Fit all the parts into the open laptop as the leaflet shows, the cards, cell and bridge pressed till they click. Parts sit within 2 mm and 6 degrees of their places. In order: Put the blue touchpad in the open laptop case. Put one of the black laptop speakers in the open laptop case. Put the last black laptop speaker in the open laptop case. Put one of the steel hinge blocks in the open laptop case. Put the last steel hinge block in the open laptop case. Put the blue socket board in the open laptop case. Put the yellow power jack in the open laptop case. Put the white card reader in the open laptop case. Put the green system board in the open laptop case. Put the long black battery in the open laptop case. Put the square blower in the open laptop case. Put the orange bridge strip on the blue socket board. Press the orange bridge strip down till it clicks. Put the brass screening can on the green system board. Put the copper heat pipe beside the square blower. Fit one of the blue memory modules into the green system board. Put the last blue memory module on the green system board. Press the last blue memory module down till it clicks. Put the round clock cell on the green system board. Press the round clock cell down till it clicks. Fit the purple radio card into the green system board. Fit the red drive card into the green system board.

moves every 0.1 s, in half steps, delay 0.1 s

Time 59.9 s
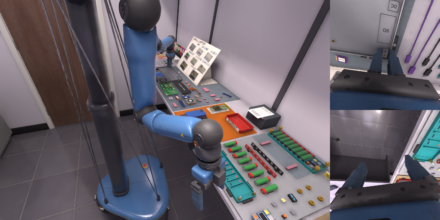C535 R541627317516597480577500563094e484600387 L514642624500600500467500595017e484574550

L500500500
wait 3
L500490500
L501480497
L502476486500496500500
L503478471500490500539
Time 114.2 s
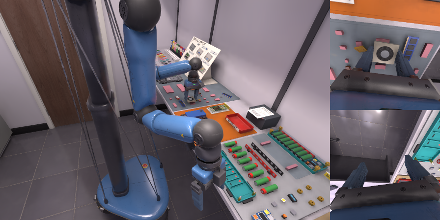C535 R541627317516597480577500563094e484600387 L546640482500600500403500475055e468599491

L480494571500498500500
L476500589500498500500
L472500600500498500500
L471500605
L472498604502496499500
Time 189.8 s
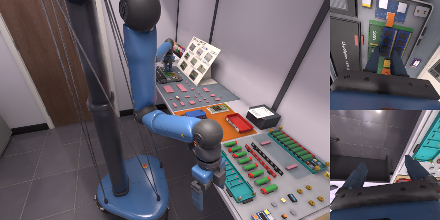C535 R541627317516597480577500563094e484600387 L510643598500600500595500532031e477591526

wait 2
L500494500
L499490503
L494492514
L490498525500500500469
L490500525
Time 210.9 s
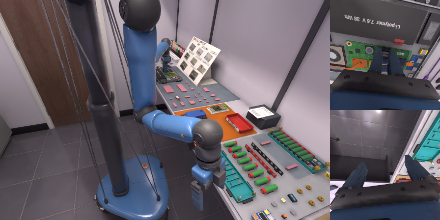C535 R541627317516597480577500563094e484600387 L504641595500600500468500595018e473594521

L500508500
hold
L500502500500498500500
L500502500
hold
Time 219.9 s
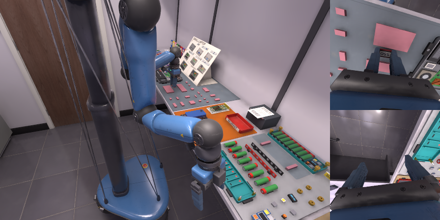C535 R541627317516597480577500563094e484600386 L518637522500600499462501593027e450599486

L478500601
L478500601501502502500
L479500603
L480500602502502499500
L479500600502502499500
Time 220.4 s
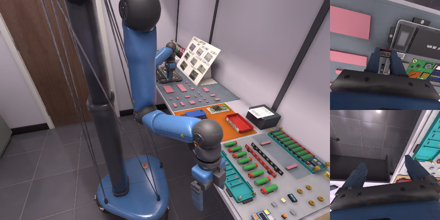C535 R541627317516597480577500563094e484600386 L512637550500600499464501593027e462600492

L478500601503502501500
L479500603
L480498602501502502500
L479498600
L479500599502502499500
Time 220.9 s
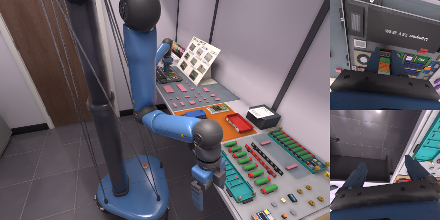C535 R541627317516597480577500563094e484600386 L506637578500600499466501594027e470597509

L480500593502502499500
L482500583501502502500
L486508565
L491516545502502499500
L495516525
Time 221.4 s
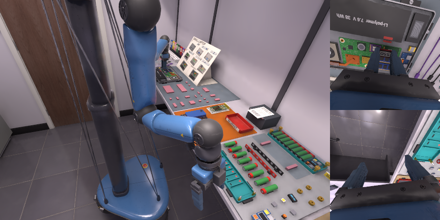C535 R541627317516597480577500563094e484600386 L501638602500600499467501595027e474591528

L498510510
hold
L500502500
hold
hold
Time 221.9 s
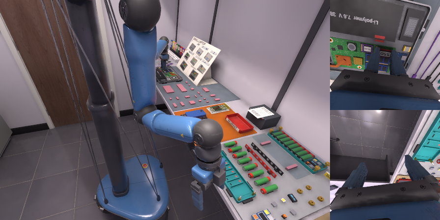C535 R541627317516597480577500563094e484600386 L500641605500600500468500595027e474590530

hold
L500502500
L500506500
L499508498
L499508498
hold
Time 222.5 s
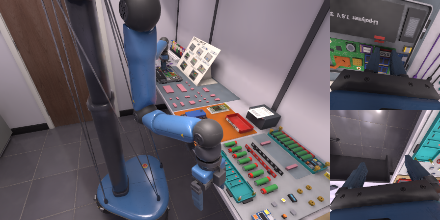C535 R541627317516597480577500563094e484600387 L500642605500600500468500595027e474590530

L500502500
L500502500
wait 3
L500502500
L500504500
L500510500
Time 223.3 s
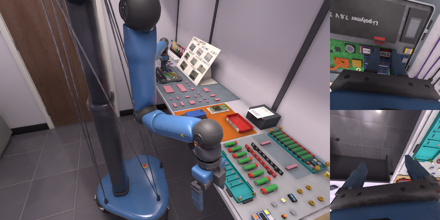C535 R541627317516597480577500563094e484600387 L500643605500600500468500595027e474590530

L500516500
L500524500
L500528500
L500532500
L500534500
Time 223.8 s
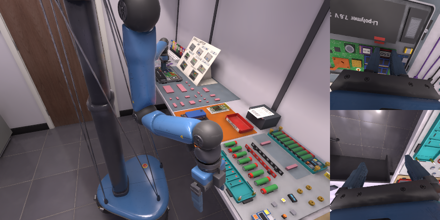C535 R540628316516597481577500563094e484599387 L500643605501600501468499595027e474590530

hold
hold
L500524500
L500516500
L500508500
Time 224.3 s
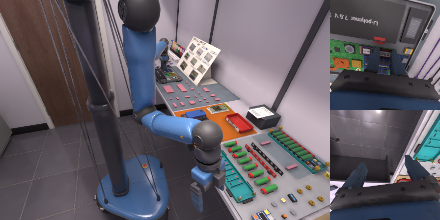C535 R540628317516597481577500563094e484600387 L500644605501600501468500595027e474590530

L500502500498498501504
hold
L500500500500500500500
hold
hold
hold
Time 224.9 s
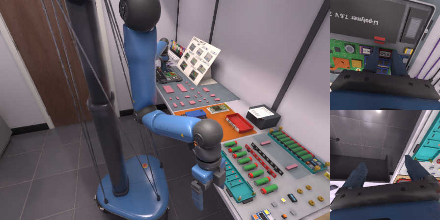C535 R541627317516597480577500563094e484600387 L500644605500600500468500595031e474590530

hold
L500494500
L500486500
L500482500
L498482496501500497500
L494482488504500494500
L488480477503500489540
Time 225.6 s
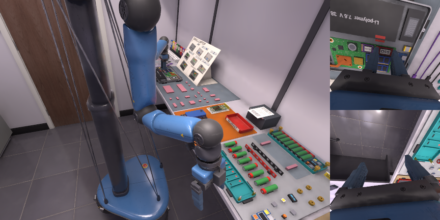C535 R541627317516597480577500563094e484600386 L500640605501600500468500595031e474591529

L483470466506500481540
L480462456508500476540
L476458449509500473540
L474456446509500473540
L478460453508500476540
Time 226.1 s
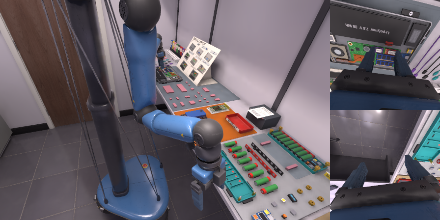C535 R541627317516597480577500563094e484600387 L495631595519598507468500595054e467596516

L484468463506500481500
L488480477504500487500
L493488486502500490500
hold
hold
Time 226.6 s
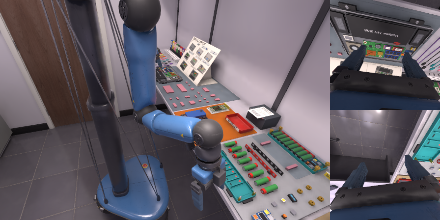C535 R541627317516597480577500563094e484600387 L491623585535593513467500595094e462599504

L500500500
hold
hold
hold
hold
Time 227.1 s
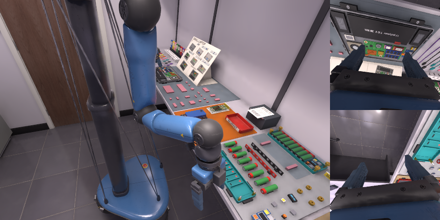C535 R541627317516597480577500563094e484600386 L491623585536593512467500595094e462599504

hold
hold
hold
hold
hold
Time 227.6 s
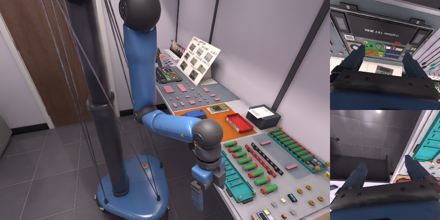C535 R541627317516597480577500563094e484600386 L491623585536593512467500595094e462599504

done
